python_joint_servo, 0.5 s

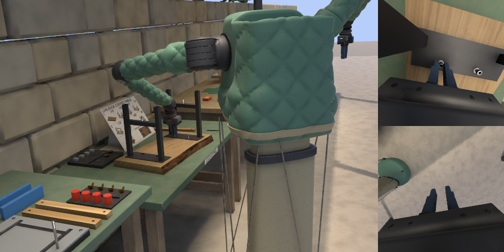R joints 3 132 -35 107 -50 56 136, 506 -770 1222, 0 0 -100, 55 -84 0, 22. L joints 80 33 -115 79 86 -48 2, 881 187 787, 13 -14 -98, -72 -69 0, 12. Torso joints 797. Base. Camera -1425 728 1491, 93 -26 -27, -28 -96 -6
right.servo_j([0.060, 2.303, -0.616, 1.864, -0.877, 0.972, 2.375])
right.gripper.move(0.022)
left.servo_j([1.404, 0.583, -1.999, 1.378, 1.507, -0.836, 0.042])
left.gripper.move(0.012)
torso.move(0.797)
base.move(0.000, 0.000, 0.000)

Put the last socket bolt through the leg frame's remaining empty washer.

right.servo_j([0.059, 2.303, -0.615, 1.863, -0.877, 0.973, 2.375])
left.servo_j([1.396, 0.580, -1.998, 1.370, 1.505, -0.832, 0.039])
left.gripper.move(0.000)
